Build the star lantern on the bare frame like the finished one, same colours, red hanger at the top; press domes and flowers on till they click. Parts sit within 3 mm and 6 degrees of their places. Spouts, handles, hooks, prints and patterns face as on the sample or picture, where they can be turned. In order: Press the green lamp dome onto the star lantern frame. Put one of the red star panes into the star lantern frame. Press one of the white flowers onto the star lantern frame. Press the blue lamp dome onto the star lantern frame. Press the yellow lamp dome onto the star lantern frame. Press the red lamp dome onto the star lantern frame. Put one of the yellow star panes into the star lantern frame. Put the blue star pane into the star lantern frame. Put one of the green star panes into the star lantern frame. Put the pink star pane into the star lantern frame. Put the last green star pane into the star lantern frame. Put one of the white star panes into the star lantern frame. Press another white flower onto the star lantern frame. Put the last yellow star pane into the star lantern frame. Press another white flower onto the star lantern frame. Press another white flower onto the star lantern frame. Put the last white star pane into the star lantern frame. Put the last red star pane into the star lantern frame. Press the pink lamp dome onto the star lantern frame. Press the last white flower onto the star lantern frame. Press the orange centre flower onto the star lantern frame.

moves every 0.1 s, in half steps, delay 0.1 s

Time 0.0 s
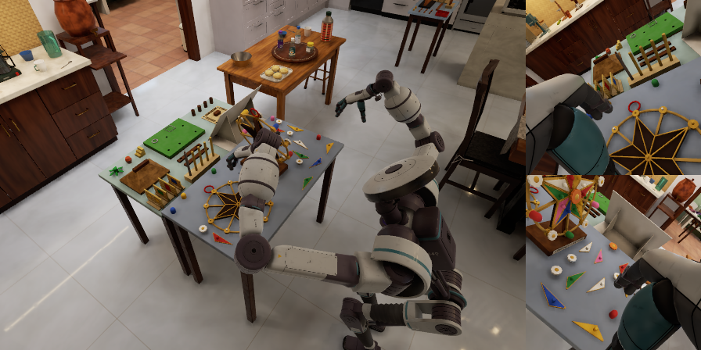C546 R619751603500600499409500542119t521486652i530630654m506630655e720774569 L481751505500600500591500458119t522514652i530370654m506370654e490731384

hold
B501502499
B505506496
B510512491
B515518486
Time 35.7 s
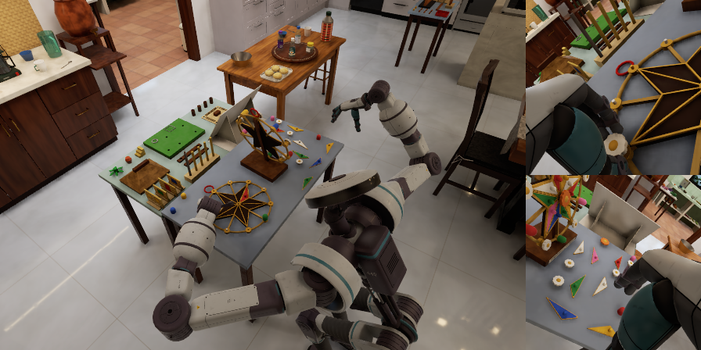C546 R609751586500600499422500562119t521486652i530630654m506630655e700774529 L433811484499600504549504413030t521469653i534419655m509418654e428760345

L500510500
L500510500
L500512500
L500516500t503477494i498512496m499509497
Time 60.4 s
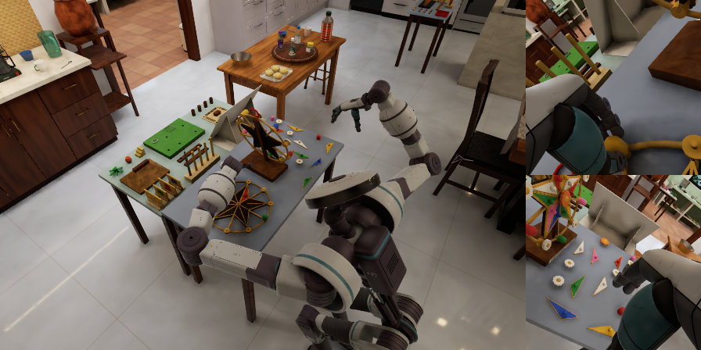C546 R609751586500600499422500562119t521486652i533629654m509630655e700774530 L453813549497600504545505411017t521463653i533425654m508425654e434761412

L500500500500500500500
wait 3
Rt500501500i501496501m500499500 Lt502477493i498511496m500511495
Rt500504501i501493501m500496500 Lt501490497i499505498m500505498
Rt500507501i500491500m500492500 Lt500501500i500499500m499500500
Rt500509501i500490500m500490500 Lm500499500
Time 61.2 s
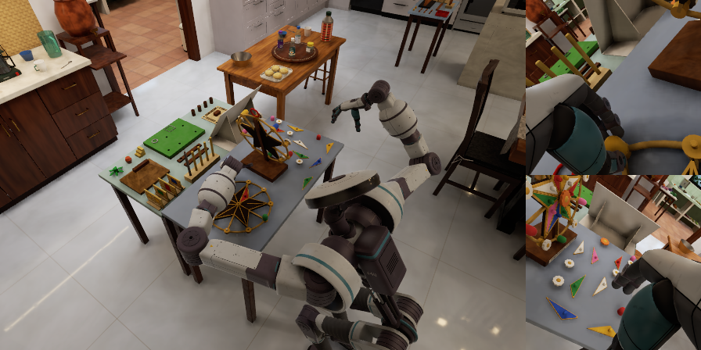C546 R609751586500600499422500562116t521489653i534623655m509627654e700774530 L453813549497600504545505411019t522463653i534424655m508424655e434761412

Rt500510500i500490500m500489500
Rt500510500i500490500m500490500 Lt500501500i500499500m500499500
Rt500510500i500490500m500490500 Lt500502500i500498500m500498500
Rt500511500i500490500m500490500 Lt500506500i500492500m500493500
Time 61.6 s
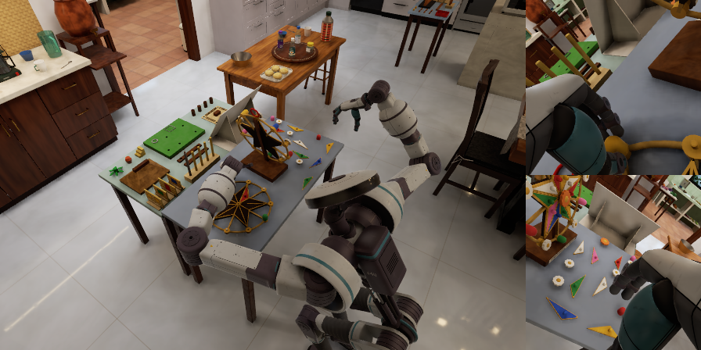C546 R609751586500600499422500562089t522502653i534610655m509614654e700774530 L453813549497600504545505411023t521465653i534423655m508422655e434761412

Rt500511500i500490500m500489500 Lt500507500i500490500m501490500
Rt500511500i500489500m500489500 Lt500504500i500493500m501493500
Rt500511500i500489500m500489500 Lt500501500i500498500m500498500
Rt500510500i500495500m500489500 Lt500499500
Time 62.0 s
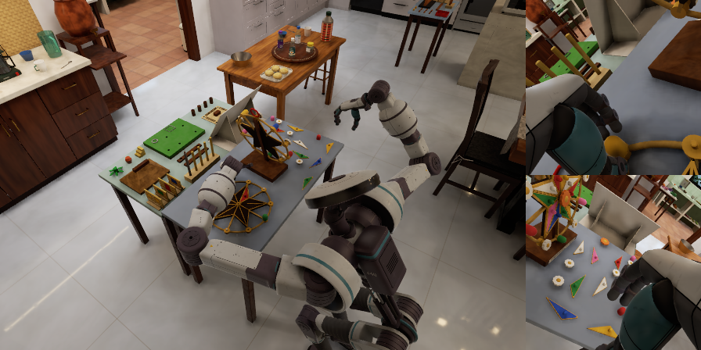C546 R609751586500600499422500562061t522516653i534596655m509600655e700774530 L453813549497600504545505411038t521471653i534413655m509413655e434761412

Rt500509500i500495500m500495500
Rt500502500m500495500
Rt500502500
Rt500506499i500496499m500496499
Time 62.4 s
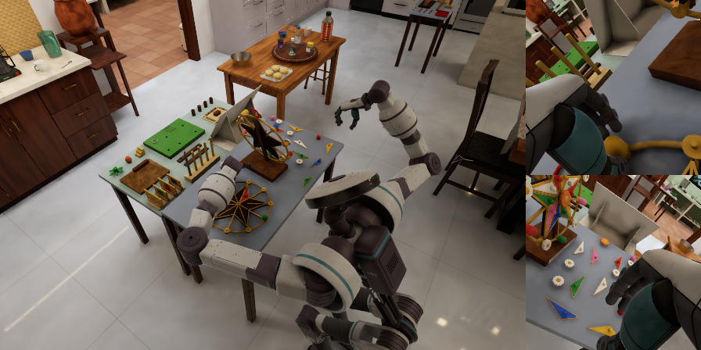C546 R609751586500600499422500562045t522524653i534590655m509591655e700774530 L453813549497600504545505411036t521471653i534414655m509414655e434761412

Rt499500500i500499500m500499500
Rt499500500
Rt500499500i500502500
Ri500501500 L499492498
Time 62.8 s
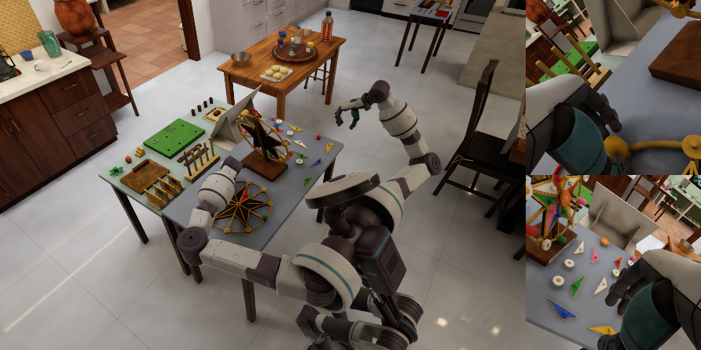C546 R609751586500600499422500562042t521526653i534589654m509589654e700774530 L453813549497600504545505411036t521471653i534414655m509414655e434761412

L500480494t500501500i500499500m501498500
L497464476t500504500i500495500m501495500
L493454454500498500500t500507500i500493500m500493500
L484452425500496500500e476472434
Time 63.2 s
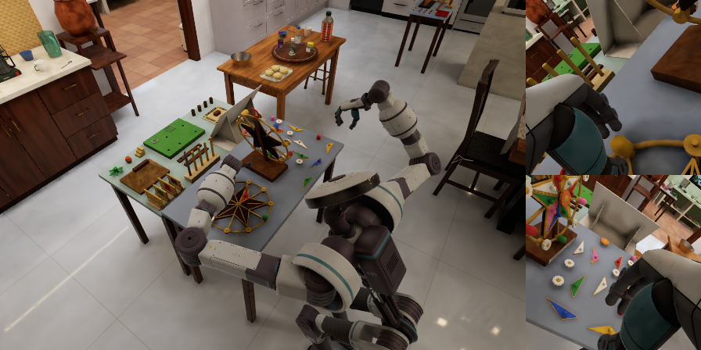C546 R609751587500600499422500562042t521527653i534589655m509589654e700774530 L452807545497600505545506411045t521474653i534409655m509409655e432759407

L478458404499494498500t500503500e473474414
L474466391498492499500e474480399
L475474388498494499500e478486396
L475476386498494499500e483486392
